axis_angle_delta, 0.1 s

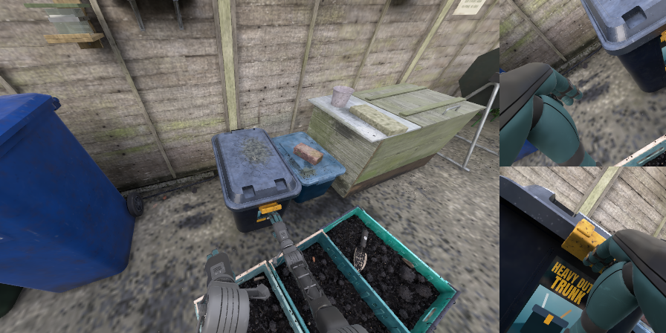R 593 -329 360, 75 -10 -65, 65 -8 76, 96, tips 15 -12 123, 21 106 124, 4 106 125, -13 107 122. L 388 -22 647, 0 0 -100, -100 0 0, 96, tips 15 12 123, 21 -106 124, 4 -106 125, -13 -107 122. Base. Camera 235 -33 1239, 66 -29 -70, -41 -91 0

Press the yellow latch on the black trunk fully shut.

right position: 0.7 -0.1 2.0; rotation: -0.17 -0.99 0.00 2.1; thumb: 0.0 0.0 0.0; index: 0.0 0.0 0.0; middle: 0.0 0.1 0.0; ring: 0.0 0.0 0.0
left position: 0.0 0.0 0.0
